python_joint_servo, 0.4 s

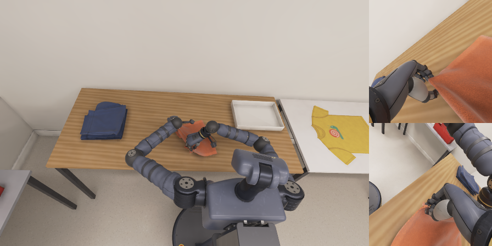R joints 71 3 -75 90 84 -69 -23, 409 170 93, 0 0 -100, -23 97 0, 1, tips 14 34 125, 22 50 126, 1 50 126, -13 47 122, -27 49 109. L joints 65 55 -70 103 43 -71 60, 599 280 59, 2 1 -100, -99 -16 -2, 33, tips 16 -21 124, 21 -68 125, 4 -69 126, -12 -70 121, -27 -76 110. Torso joints 626. Base. Camera -177 284 1152, 60 -5 -80, 1 -100 7
right.servo_j([1.240, 0.060, -1.305, 1.566, 1.473, -1.200, -0.397])
right.gripper.move(0.001)
right.move_thumb(0.014, 0.034, 0.125)
right.move_index(0.022, 0.050, 0.126)
right.move_middle(0.001, 0.050, 0.126)
right.move_ring(-0.013, 0.047, 0.122)
right.move_little(-0.027, 0.049, 0.109)
left.servo_j([1.128, 0.956, -1.218, 1.801, 0.759, -1.245, 1.043])
left.gripper.move(0.033)
left.move_thumb(0.016, -0.021, 0.124)
left.move_index(0.021, -0.068, 0.125)
left.move_middle(0.004, -0.069, 0.126)
left.move_ring(-0.012, -0.070, 0.121)
left.move_little(-0.027, -0.076, 0.110)
torso.move(0.626)
base.move(0.000, 0.000, 0.000)

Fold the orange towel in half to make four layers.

right.gripper.move(0.000)
right.move_thumb(0.020, 0.076, 0.103)
right.move_index(0.018, 0.026, 0.113)
right.move_middle(0.005, 0.039, 0.120)
left.servo_j([1.131, 0.943, -1.217, 1.774, 0.761, -1.238, 1.029])
left.gripper.move(0.018)
left.move_thumb(0.015, -0.028, 0.124)
left.move_index(0.021, -0.060, 0.125)
left.move_middle(0.004, -0.060, 0.125)
left.move_ring(-0.012, -0.062, 0.121)
left.move_little(-0.028, -0.070, 0.110)
